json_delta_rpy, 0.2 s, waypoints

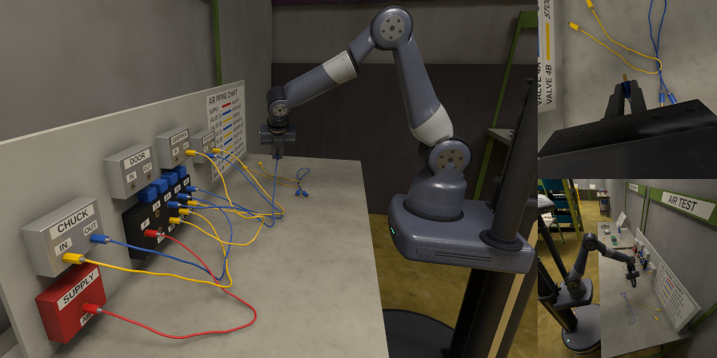R 550 -97 135, 11 -49 -87, -97 -24 2, 13. Base. Camera 347 935 458, 20 -91 -37, -98 -22 0

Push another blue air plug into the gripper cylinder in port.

{"arm": {"position": {"x": 28.8, "y": 93.8, "z": 48.0}, "rotation": {"roll": 0.1, "pitch": -0.3, "yaw": 20.1}, "grip": 0.00}, "base": {"forward": 0.0, "left": -0.6, "turn_left": 0.0}}
